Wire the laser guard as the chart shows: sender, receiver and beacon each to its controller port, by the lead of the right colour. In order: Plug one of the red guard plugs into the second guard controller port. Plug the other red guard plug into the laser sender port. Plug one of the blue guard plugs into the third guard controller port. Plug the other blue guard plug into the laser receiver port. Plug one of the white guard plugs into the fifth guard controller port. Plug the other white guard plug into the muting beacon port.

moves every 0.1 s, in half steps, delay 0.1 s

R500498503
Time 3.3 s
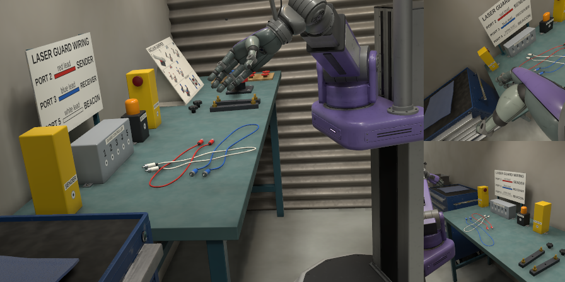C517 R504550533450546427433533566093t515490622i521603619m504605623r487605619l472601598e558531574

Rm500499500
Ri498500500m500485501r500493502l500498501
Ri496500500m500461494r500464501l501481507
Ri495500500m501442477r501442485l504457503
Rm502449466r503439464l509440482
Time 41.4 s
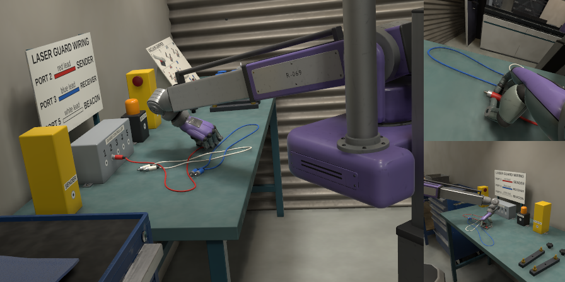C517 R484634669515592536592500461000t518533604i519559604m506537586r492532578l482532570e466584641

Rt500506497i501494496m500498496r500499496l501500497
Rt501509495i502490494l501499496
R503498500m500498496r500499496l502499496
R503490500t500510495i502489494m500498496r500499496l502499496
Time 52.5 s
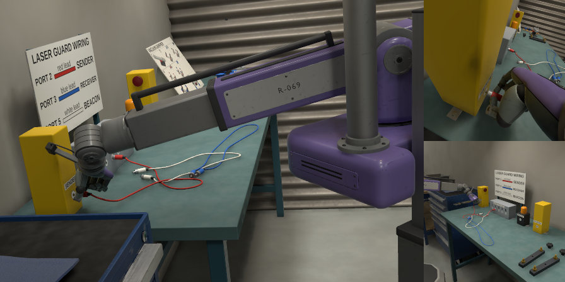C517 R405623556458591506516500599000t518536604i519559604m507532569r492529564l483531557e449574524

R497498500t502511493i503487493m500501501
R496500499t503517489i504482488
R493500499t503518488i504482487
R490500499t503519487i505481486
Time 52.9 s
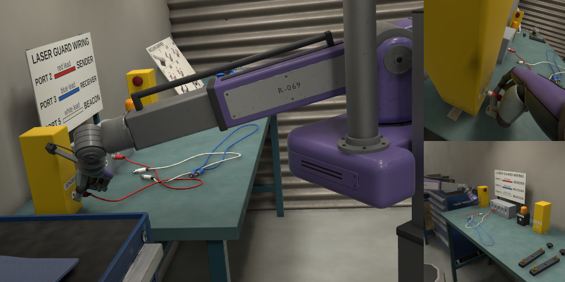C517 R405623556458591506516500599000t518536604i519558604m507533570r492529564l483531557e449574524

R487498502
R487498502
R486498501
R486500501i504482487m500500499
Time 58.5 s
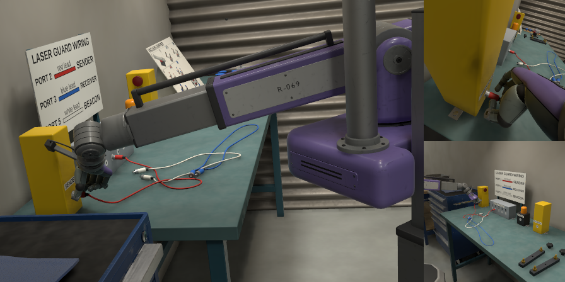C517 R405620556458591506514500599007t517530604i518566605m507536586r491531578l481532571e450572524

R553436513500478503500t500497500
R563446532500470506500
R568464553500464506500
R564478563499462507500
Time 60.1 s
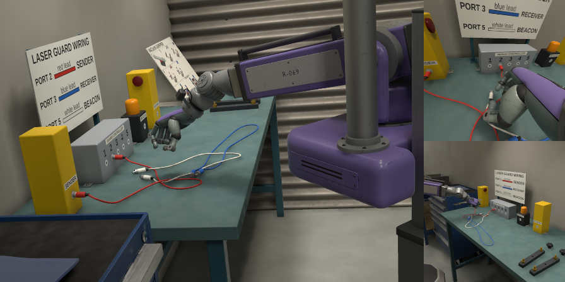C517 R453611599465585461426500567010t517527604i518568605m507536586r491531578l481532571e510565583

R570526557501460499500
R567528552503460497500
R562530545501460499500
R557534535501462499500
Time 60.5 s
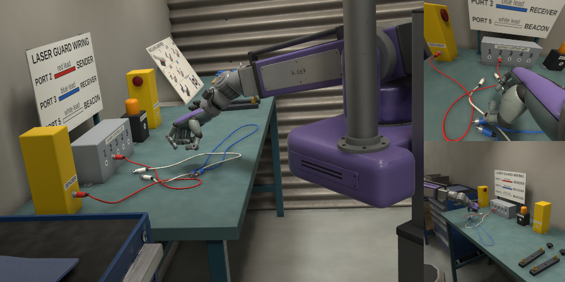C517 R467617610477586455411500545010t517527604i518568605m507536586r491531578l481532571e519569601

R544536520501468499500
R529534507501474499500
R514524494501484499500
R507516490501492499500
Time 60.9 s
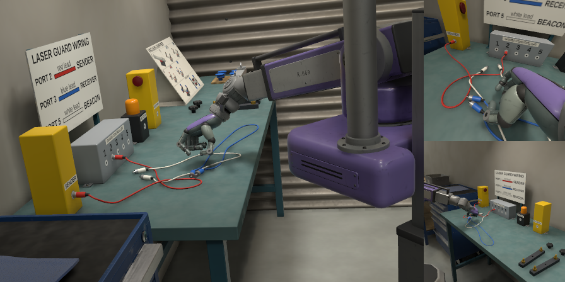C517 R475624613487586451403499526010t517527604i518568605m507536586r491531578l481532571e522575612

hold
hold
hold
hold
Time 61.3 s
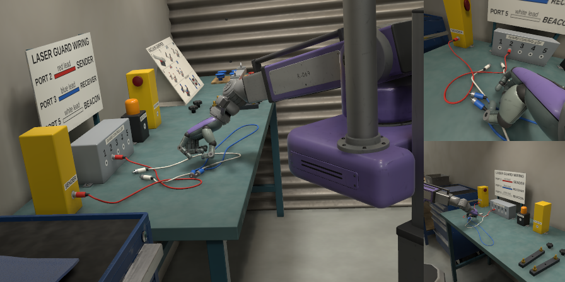C517 R475625612488587452403500524010t517527604i518568605m507536586r491531578l481532571e522577612

hold
hold
hold
hold
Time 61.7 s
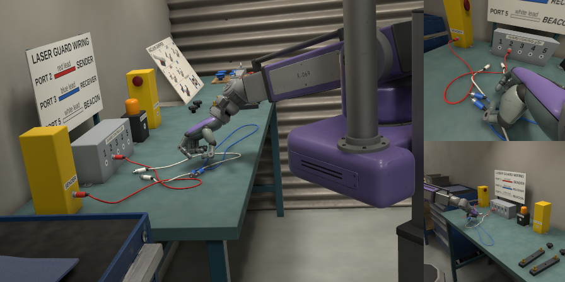C517 R475625612488587452403500524010t517527604i518568605m507536586r491531578l481532571e522577612

hold
hold
hold
hold
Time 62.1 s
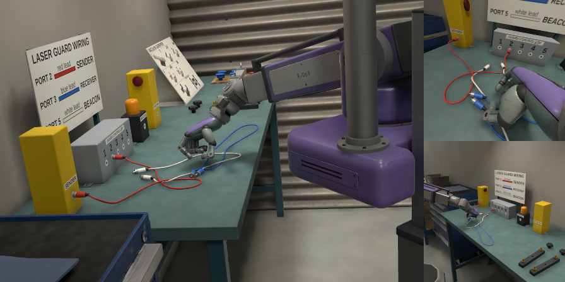C517 R475625612488587452403500524010t517527604i518568605m507536586r491531578l481532571e522577612

hold
hold
hold
hold
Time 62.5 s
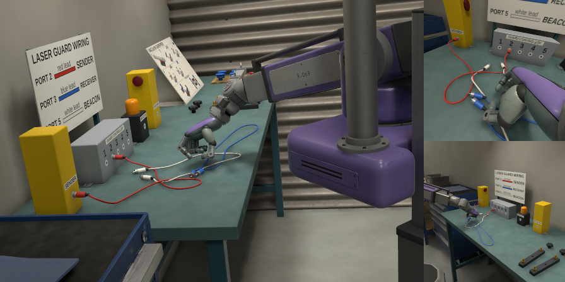C517 R475625612488587452403500524010t517527604i518568605m507536586r491531578l481532571e522577612

hold
hold
hold
hold
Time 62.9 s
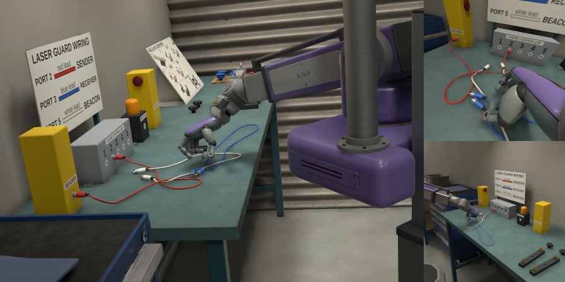C517 R475625612488587452403500524010t517527604i518568605m507536586r491531578l481532571e522577612

hold
R496502480504496498500t500501500
R491506459510494498500t500503499i500497499m500500499r500500499l501500499
R484510437513490498500t500501500i500499500m499500500l501500500
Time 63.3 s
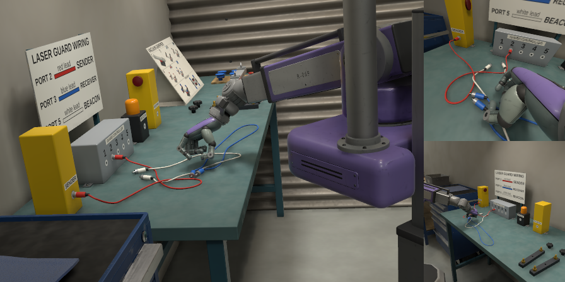C517 R474625610489588453403500523010t517527604i518568605m507536586r491531578l481532571e521577611

R482512427515488498500t500503499i500497499
R484520434514488496500t500500501i500500501
R489528450513492498500m500500501
R493530472506496500500
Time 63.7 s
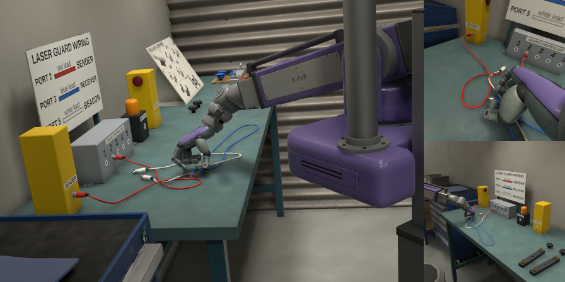C517 R471629598494592461401501516007t517529604i518566605m506536586r491531578l482532570e518577599

R499524489
R503514508
R505506521
R507502528
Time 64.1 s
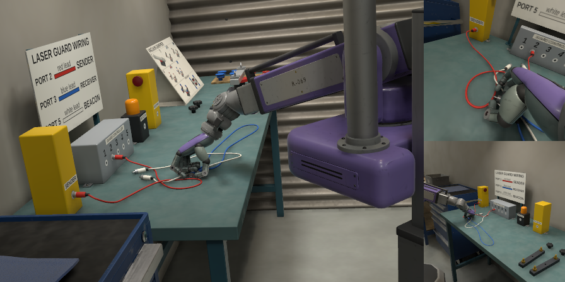C517 R470633596495593462401500514007t517529604i518566605m506536587r491531578l482532570e516580596

R507502531
R506502529i499502501
R504502528499500499500
R505504518486500501500
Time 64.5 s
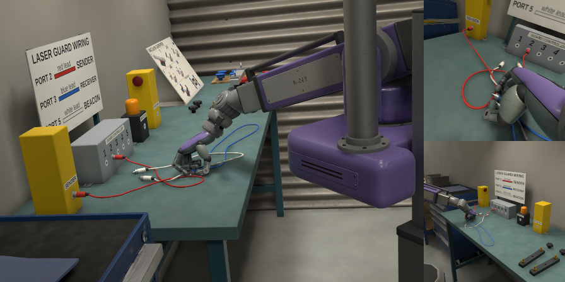C517 R471633601494592462401500514007t517529604i518566604m506536587r491531578l482532570e517581600

R505506507473500503500
R501506501476500503500i498502501
Rt500504499i500498500
R503506500t500505499i500496500
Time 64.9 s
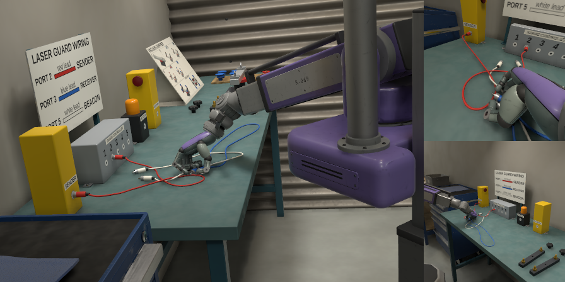C517 R471633602493587451401500514007t517529604i518566604m506536585r491531578l482532570e517583607

hold
Rt500503500i501496500
Rt500502500i501496500
Rt500502500i501496500
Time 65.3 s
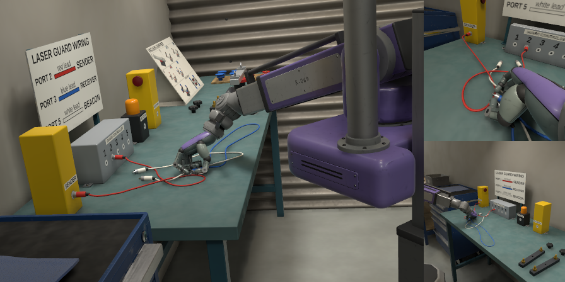C517 R471633602493587451401500514000t518534604i519562604m506536584r491531578l482532570e517584607

Rt500502500i500498500
Rt500503500i499500500
Rt500504500
Rt500501499i500498499
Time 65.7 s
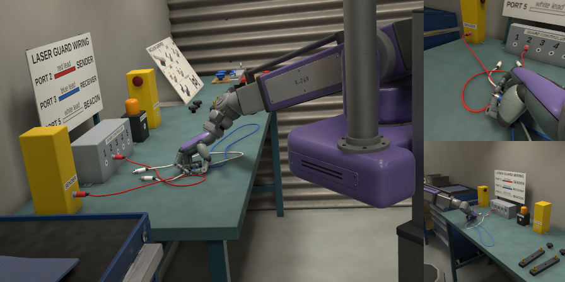C517 R471633602493587451401500514000t518535604i519562605m506536584r491531578l482532570e517583607

Rt500504497i501493497m500500499r500499497l501500498
Rt501508495i502490495m500498496r500499496l501499496
R503504503t501510494i502489494m500498496r500499496l502499496
R505500507m500499496r500499496l502499496
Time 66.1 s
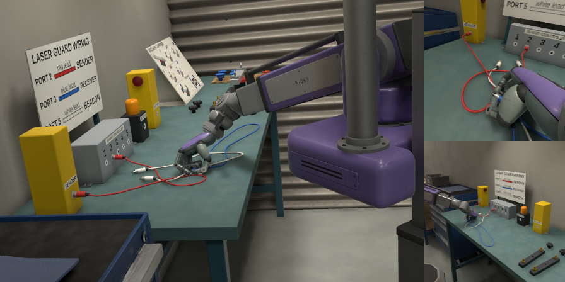C517 R471634602493587451401500514000t518537603i519559603m506535581r492530575l482531567e517584607

R505496512t501509496i502491495m500499496r500499496l502500496
R505494515m500499496r500499496l501499496
R505488515m500499496r500499496l501499496
R503482511t501509495i500491495m501499496r500499496l500500496
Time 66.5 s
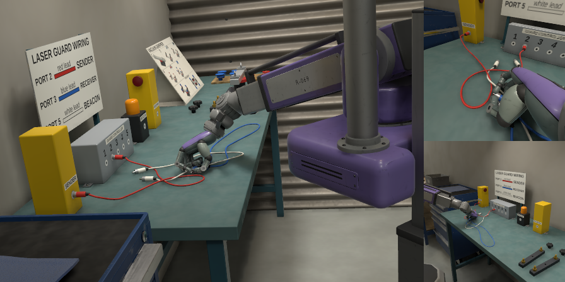C517 R472633604493587451401500514000t518539603i521557603m506533577r492529571l483530562e517584609

R502476507t501509495m501499496r500499496
R502470504m500499496r500499496
R501468501i502490494m500500497r500500496l500501498
R503472500t501507497i501494497m500500498
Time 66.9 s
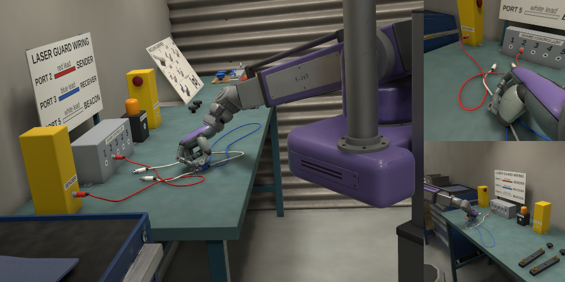C517 R472628606493587451401500514000t518543601i520553601m507532572r492528567l483531558e517580610

R501482499i501494497
R503490500t501508497r500501498l501500500
Rt501508496i501493496r500501498
hold
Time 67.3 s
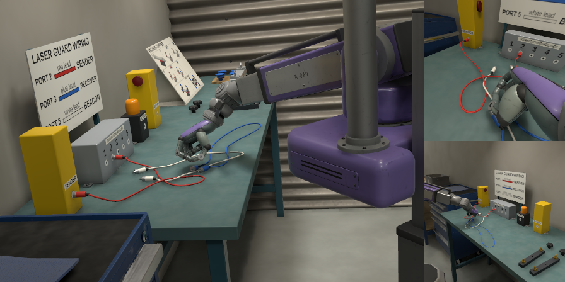C517 R472625606493587451401500514000t518543602i520553602m507532570r492529564l483531556e517577610

Ri501492495
Rt501504498i499495497m500500498r500499497l500500498
Rt500499501i499500500
R502498507t500498501i500501500m500500499r499500499l500500501
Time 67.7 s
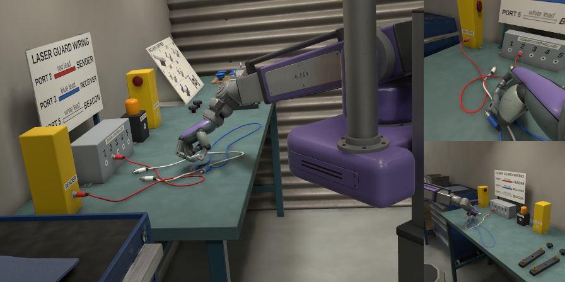C517 R472625606493587450401500514000t517543602i520553602m507532569r492528563l483531555e517577610

R504498525t500494502i499506501m500501506r499501505
R509496538t499488501i498512502m499503511r499502512l500500508
R507498534t500488500i498514503m499503515l500500510
R505498521t500490500m499503511r500502509
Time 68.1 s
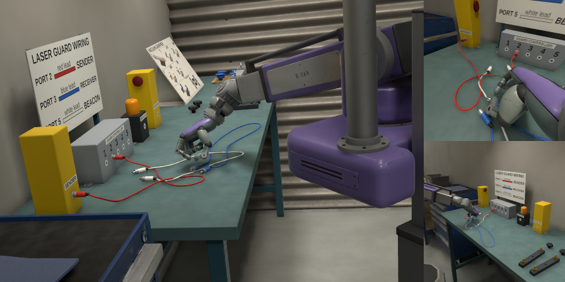C517 R473625611493587450401500514000t517534604i519562604m507534577r492529570l483531560e517577614

Rr500502506l499501507
Ri499502500m500501503l499501506
R503498500
hold
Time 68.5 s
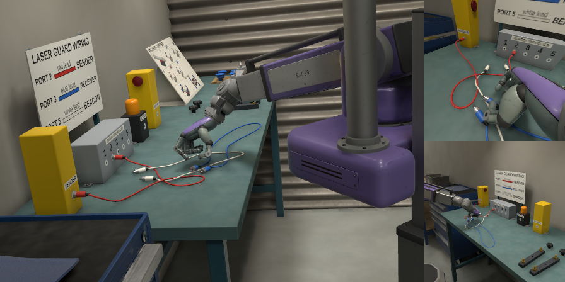C517 R473625613493587450401500514010t517527604i518569606m506536586r491531578l482532569e518577616

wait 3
R510498501501506501500t500499500
R520498505500512503500
R530498508499520501500
R539500511500524500500
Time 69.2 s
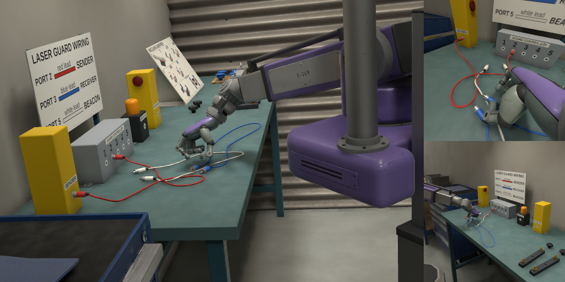C517 R474625613491587451402500518011t517527604i517570606m506536586r491532578l482532570e520577615

R543500512500528500500
R546498512500528500500
R539498511500526500500
R532498507500520500500
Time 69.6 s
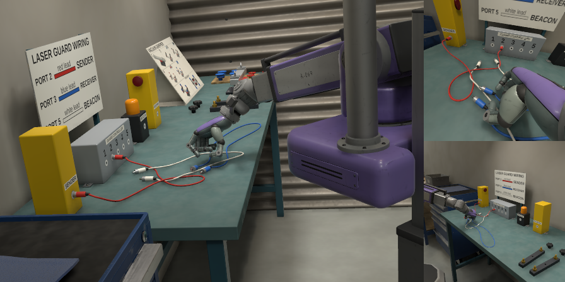C517 R482625615482586453406500535011t517526604i517570606m506536586r491532578l482532570e530577611

R520500505500514500500
R511500502
hold
R503498500
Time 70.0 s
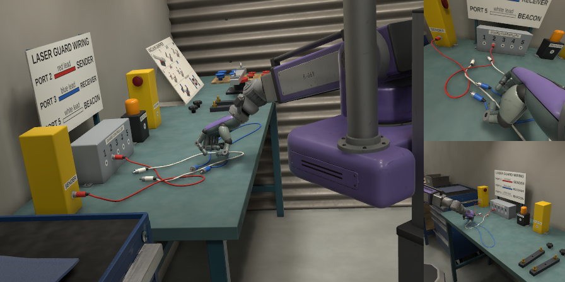C517 R486625617477586455410500544012t517526604i517570606m506536586r491532578l482532570e535577609

R503498500
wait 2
R497504489500504500500t500502500i500499500
R490512475500508500500i500499499r500500499
R485520463501512499500t501505499i501496498m500499498r500499497l501500499
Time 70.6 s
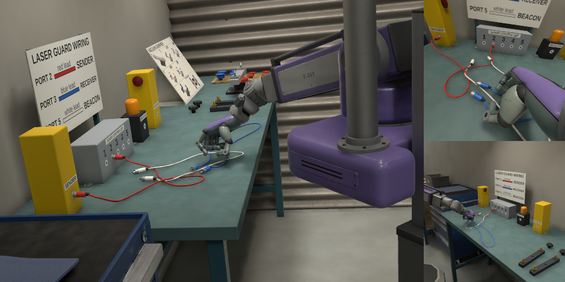C517 R486626616477586455411500545011t517527604i517570606m506536586r491532578l482532570e535577608

R484526458501514499500t500501500i500498500m500500501r500500499l500501501
R485530465500510500500t500502499i500498499m500500499r500499499l501500500
R489528477501506501500t500498501i500501501m500501501r500500501l500500501
R495522488t500500499i500499500
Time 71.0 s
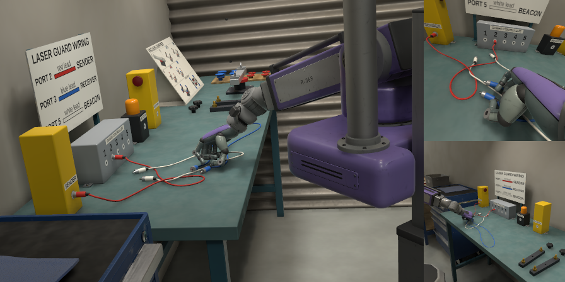C517 R482631609474587457414500552007t518530603i518567605m506536586r491531578l482532570e533580599

R500514494500502500500t500504499i501495498m500499498r500499497l501500498
R501506499t500501500i500500499m500500501r500500499l500501501
Rt500499501i500502501
Ri499503502r500501501
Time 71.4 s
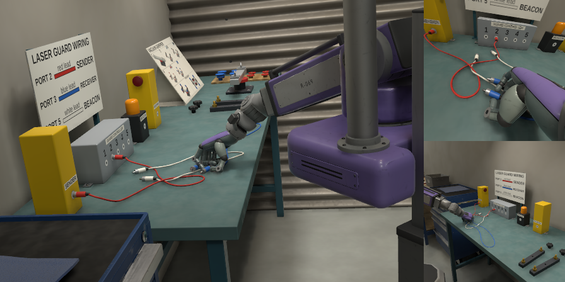C517 R482634608473587458415500553003t518532603i518564603m506535585r492531577l482532569e533583597

Rt500501501i500498501r500500501
Rt500504501i500496501
Ri500496500
Rt499504500i500496500
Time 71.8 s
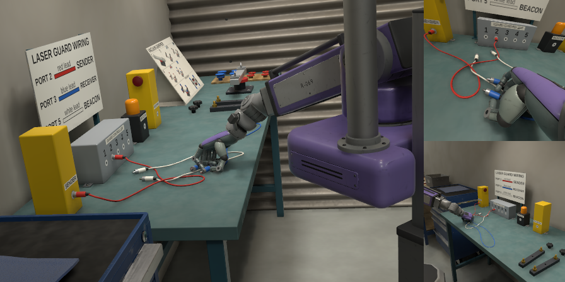C517 R482634608473587458415500553003t518532604i518564604m506536586r492531578l481533571e533583597

Rt499502500i500496499
Rt499502500i500498500
Rt499499499i500498499r500500499
Rt500504498i501494497m500499497r500499496l501499498
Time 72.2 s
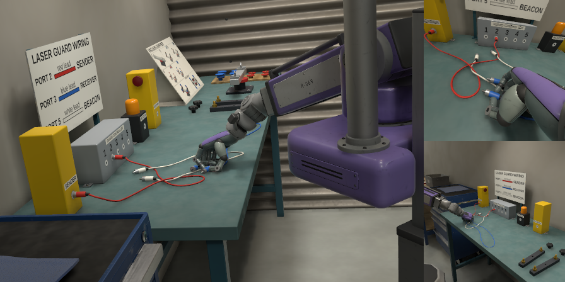C517 R482634608474587458415500553000t518535604i519561604m507536586r492531579l481533571e533583597

Rt500508495i502490494m500498496l502499496
Rt501510495i502490494m500498496r500499496
R500494500t501510495i502490494m500498496r500499496l502500496
R500486500m500498496r500499496l502499496
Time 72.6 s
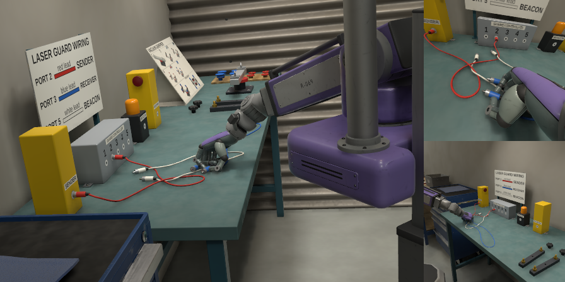C517 R482634608474587458415500553000t518535603i519559603m507534583r492531575l483532567e533583597

R501474499t500507497i501493497m500499496r500499496l501499496
R503464500t500504498i501495498m500499496r500499496l501499496
R503462500m500499496r500499496l501499496
R503468500m500499496r500499496
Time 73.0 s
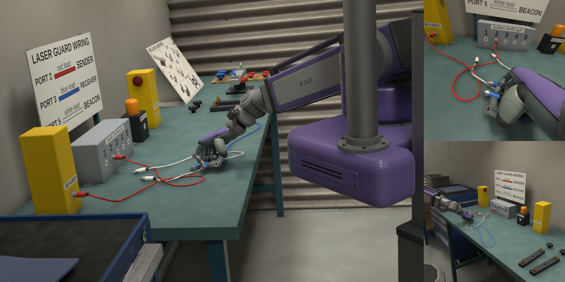C517 R482630608474587458415500553000t518536604i519559604m507533578r492529571l483530562e533580597

R501478499m500499496r500499496l500500498
R500486500
Rm500500497r500500496l500501499
hold
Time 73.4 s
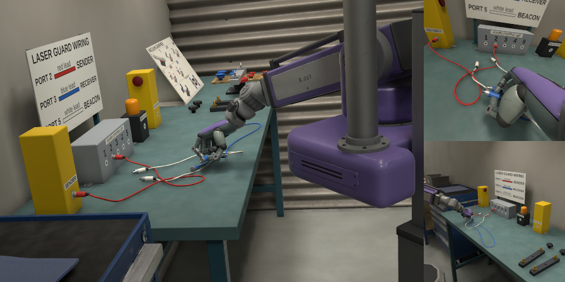C517 R482625607474587458415500553000t518536604i519559604m507531574r492528567l483530558e533576596

hold
Rm500501498r500501498
hold
hold
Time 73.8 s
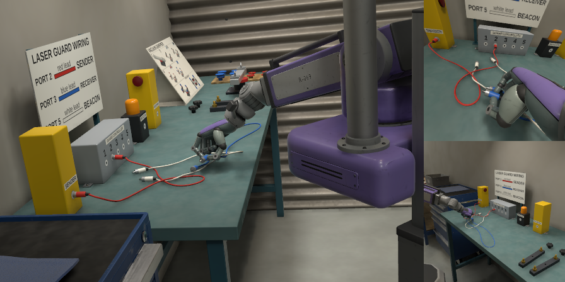C517 R482625608474587458415500553000t518536604i519559604m507532571r492528565l483531557e533576596

hold
hold
hold
hold
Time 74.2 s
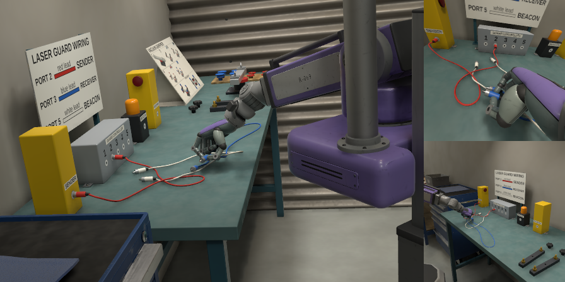C517 R482625608474587458415500553000t518536604i519559604m507533570r492529565l483531557e533576596

hold
hold
hold
hold
